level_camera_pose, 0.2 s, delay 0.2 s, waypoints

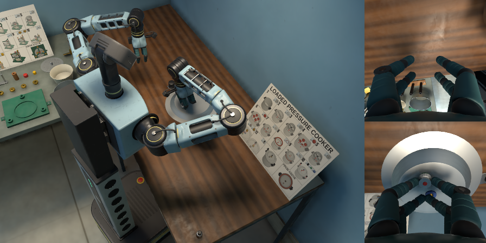R 19 1064 952, 16 98 7, -43 0 90, 20, tips 18 -18 131, 19 18 131, -19 6 127, -19 -6 127. L -211 1060 1256, 0 100 0, 28 0 -96, 39, tips 18 28 131, 19 -28 131, -19 -27 131, -19 27 131. Base. Camera 1282, 0 78 62, 100 0 0
R505766488516598507457500590020t500500500i500500500m500500500r500500500 L447765564500600500528500404039t500500500i500500500m500500500r500500500 B500500500

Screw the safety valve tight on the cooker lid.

R504766484515598490554500584005t500513495i500481492m500494497r500505497 L447765564499600501528501404040 B501499501
